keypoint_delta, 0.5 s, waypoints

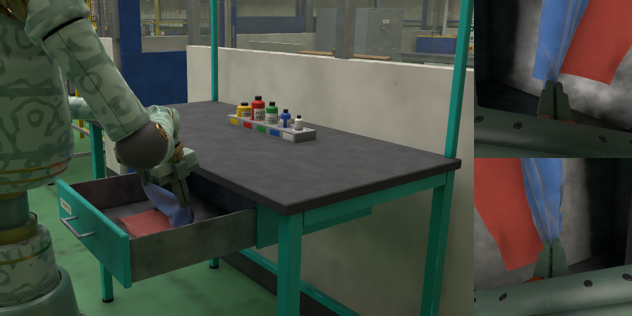R -132 439 1205, 21 97 14, 79 -25 56, 2. L -255 440 1375, 20 97 14, -79 25 -56, 2. Base. Camera 1242, 0 26 96, 100 0 0

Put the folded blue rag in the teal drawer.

R439555456522494517514493511 L438555456523493516515491510 B500500500
